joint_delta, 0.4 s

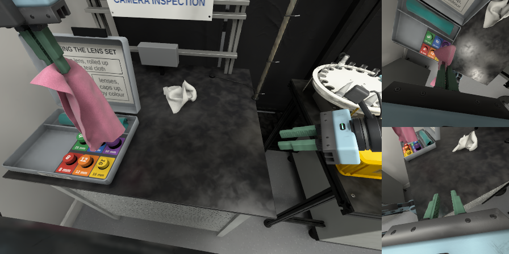R joints 115 73 -89 124 113 -41 -35, 464 -189 142, 24 75 -62, 95 -30 0, 28. L joints 146 55 -84 106 113 -112 70, 444 292 311, 1 0 -100, 25 -97 1, 3. Torso joints 366. Base. Head 8 50. Camera 205 11 463, 64 9 -77, 14 -99 0

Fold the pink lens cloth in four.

R501500500500499500501500 L511573499486479460428497 B500500500
